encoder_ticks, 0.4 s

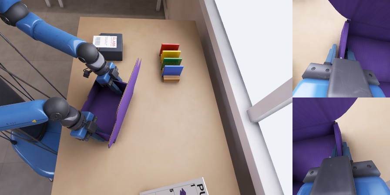R joints -23 -14 103 -19 -60 36, 441 -130 28, 55 -8 -83, -14 -99 0, 13. L joints -18 -11 100 -6 -57 12, 468 107 26, 54 -9 -84, -15 -99 1, 32. Torso joints 773. Base. Camera 586 -327 769, 1 48 -88, 99 13 8
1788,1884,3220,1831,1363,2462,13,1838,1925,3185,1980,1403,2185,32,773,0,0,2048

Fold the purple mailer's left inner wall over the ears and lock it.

1785,1879,3210,1816,1384,2478,0,1829,1919,3185,1956,1425,2212,32,771,0,0,2048
